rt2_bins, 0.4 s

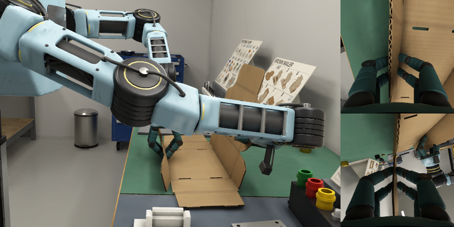R 577 -109 126, -17 93 -32, -96 -9 26, 0, tips 19 -10 127, 19 2 125, -19 5 126, -19 -8 127. L 395 52 19, 8 0 -100, 100 6 8, 0, tips 18 8 127, 19 -5 127, -19 -7 128, -19 5 127. Base. Camera 313 -927 357, 9 97 -22, 100 -8 4

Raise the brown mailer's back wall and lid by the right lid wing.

0 127 128 127 128 128 128 230 128 109 135 128 153 141 128 153 141 128 101 143 128 128 128 128 128 128 255 128 128 128 128 128 128 128 128 128 128 128 128 128 128 128
